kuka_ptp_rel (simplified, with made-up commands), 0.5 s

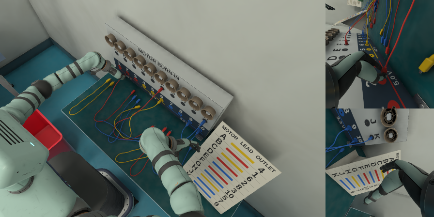R joints 126 73 -114 129 -151 111 -140, 459 -297 285, -10 -56 -82, 98 -18 0, 81, tips 13 -10 103, 18 89 104, 3 90 105. L joints 47 44 -23 64 107 -67 -84, 645 285 67, 58 0 -82, 0 100 0, 2, tips 13 -29 104, 13 -48 105, 5 -38 53. Torso joints 227. Base. Camera 230 -334 1075, 36 27 -89, 66 -75 4

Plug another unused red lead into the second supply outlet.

L: PTP_REL {A1 1.66, A2 -1.19, A3 -0.03, A4 -3.34, A5 -0.22, A6 0.09, A7 -1.00}
L: GRIP(0.0)
